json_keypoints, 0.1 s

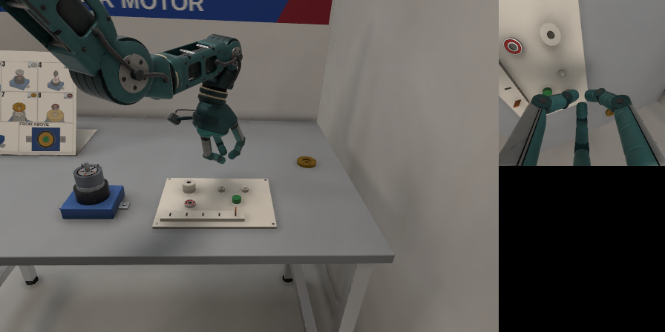R 562 -12 104, 37 -2 -93, 92 -10 37, 12, tips 0 -14 153, 12 7 152, -12 7 152. Base. Camera -48 -414 485, 76 42 -49, 50 -86 4
{"arm": {"points": [517.9, -10.3, 215.5, 547.4, -10.6, 98.1, 577.0, -13.9, 109.9], "thumb": [0.0, -14.5, 152.7], "index": [12.3, 7.1, 152.2], "middle": [-12.4, 7.2, 152.2]}, "base": [0.0, 0.0, 0.000]}

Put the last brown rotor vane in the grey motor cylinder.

{"arm": {"points": [510.5, -43.8, 206.7, 532.5, -49.4, 87.7, 563.1, -44.3, 97.6], "thumb": [0.0, -14.9, 151.9], "index": [12.4, 7.4, 152.3], "middle": [-12.6, 7.5, 152.4]}, "base": [0.2, 0.0, 0.000]}
